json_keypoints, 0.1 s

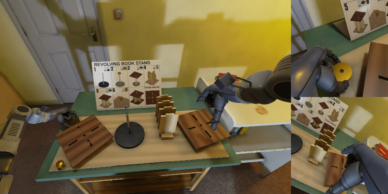R 406 -229 285, 0 17 -99, 100 1 0, 72, tips 15 -12 123, 15 105 124, 6 44 74, -10 40 67, -22 39 60. L 616 367 22, -9 -50 -86, -99 17 0, 31, tips 15 -16 124, 15 -79 126, 7 -44 65, -9 -41 57, -21 -40 52. Base. Camera 118 -6 605, 76 -5 -64, -7 -100 0
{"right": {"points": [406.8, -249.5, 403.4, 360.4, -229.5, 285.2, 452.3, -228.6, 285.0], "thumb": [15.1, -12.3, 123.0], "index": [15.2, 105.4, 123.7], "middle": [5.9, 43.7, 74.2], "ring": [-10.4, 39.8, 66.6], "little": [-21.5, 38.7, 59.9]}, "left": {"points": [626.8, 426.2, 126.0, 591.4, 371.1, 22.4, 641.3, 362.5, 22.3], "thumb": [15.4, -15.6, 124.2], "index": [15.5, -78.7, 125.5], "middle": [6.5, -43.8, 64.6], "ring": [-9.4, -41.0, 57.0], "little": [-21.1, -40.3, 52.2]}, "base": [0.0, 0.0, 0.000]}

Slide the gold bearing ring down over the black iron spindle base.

{"right": {"points": [407.0, -249.4, 403.3, 360.7, -229.3, 285.1, 452.4, -228.4, 285.0], "thumb": [14.9, -12.0, 123.1], "index": [15.0, 105.7, 124.2], "middle": [6.2, 43.9, 74.4], "ring": [-10.4, 39.7, 66.8], "little": [-21.2, 38.7, 59.7]}, "left": {"points": [626.9, 426.1, 142.8, 598.8, 369.6, 39.2, 634.1, 363.5, 39.1], "thumb": [17.6, -45.1, 117.2], "index": [18.4, -48.8, 118.4], "middle": [6.5, -44.8, 62.8], "ring": [-10.4, -41.9, 56.2], "little": [-21.1, -41.3, 51.3]}, "base": [0.0, -0.1, 0.000]}
